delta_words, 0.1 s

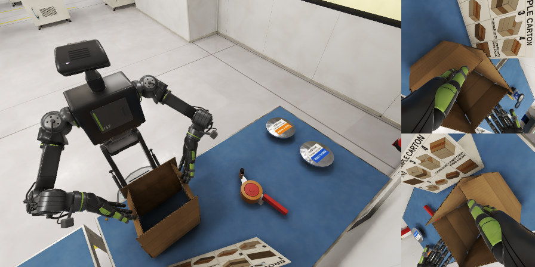R -269 681 323, 81 7 58, 15 93 -32, 29, tips 56 104 74, 26 141 101, 6 155 100, -18 145 98, -39 121 87. L -130 683 435, -79 6 -61, -26 -94 23, 30, tips 56 -104 74, 26 -143 97, 4 -155 100, -17 -145 96, -40 -122 87. Base. Camera 1851, -2 75 66, 100 3 0

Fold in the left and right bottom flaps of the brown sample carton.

R right 19 down 18 away 14 tipaway 1 tipright 1 close 2t500500500i500501499m498495506r500500500l500502497 L left 19 down 18 near 15 tipnear 1 tipleft 1 close 1t500500500i500500500m500503503r500502503l499499498 B500500500
